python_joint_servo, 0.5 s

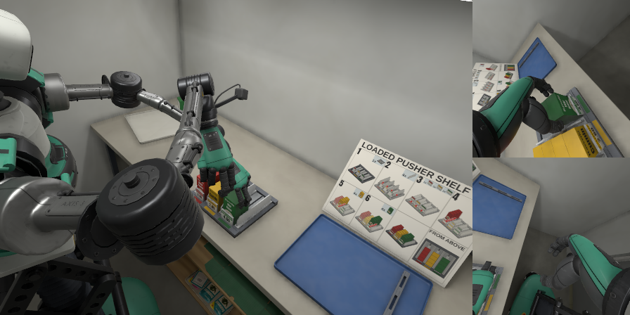R joints 121 49 -103 114 96 -115 153, 404 -220 333, 5 16 -99, -5 -99 -16, 51, tips 15 14 124, 24 80 126, 6 80 125, -10 40 66, -22 39 60. L joints 85 10 -99 72 89 -43 -18, 522 -113 124, 13 9 -99, -24 97 5, 65, tips 15 -7 124, 23 -87 125, 6 -86 126, -10 -41 60, -22 -41 54. Torso joints 357. Base. Camera 167 -651 772, 44 67 -60, 86 -51 6
right.servo_j([2.104, 0.860, -1.803, 1.982, 1.679, -2.007, 2.671])
right.gripper.move(0.051)
right.move_thumb(0.015, 0.014, 0.124)
right.move_index(0.024, 0.080, 0.126)
right.move_middle(0.006, 0.080, 0.125)
right.move_ring(-0.010, 0.040, 0.066)
right.move_little(-0.022, 0.039, 0.060)
left.servo_j([1.490, 0.179, -1.731, 1.249, 1.550, -0.759, -0.307])
left.gripper.move(0.065)
left.move_thumb(0.015, -0.007, 0.124)
left.move_index(0.023, -0.087, 0.125)
left.move_middle(0.006, -0.086, 0.126)
left.move_ring(-0.010, -0.041, 0.060)
left.move_little(-0.022, -0.041, 0.054)
torso.move(0.357)
base.move(0.000, 0.000, 0.000)

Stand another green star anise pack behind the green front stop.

right.servo_j([2.103, 0.860, -1.804, 1.983, 1.678, -2.006, 2.671])
right.move_thumb(0.015, 0.013, 0.124)
right.move_little(-0.021, 0.039, 0.059)
left.servo_j([1.556, 0.192, -1.714, 1.281, 1.593, -0.808, -0.295])
left.gripper.move(0.060)
left.move_thumb(0.015, -0.009, 0.124)
left.move_index(0.024, -0.085, 0.125)
left.move_middle(0.006, -0.085, 0.126)
left.move_ring(-0.010, -0.041, 0.065)
left.move_little(-0.021, -0.040, 0.058)
